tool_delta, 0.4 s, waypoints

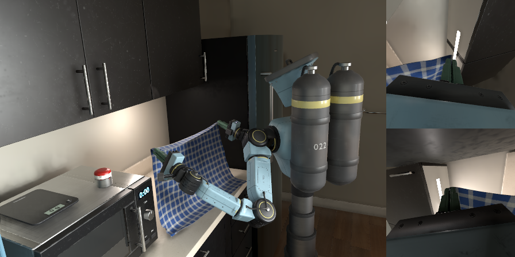R 127 440 1732, -72 -34 61, -24 94 24, 2. L -175 403 1174, -64 -40 65, 46 -89 -9, 2. Camera 1678, -2 26 97, 100 7 0

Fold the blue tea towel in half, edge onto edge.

R514416481517501506498 L503568475492496502498
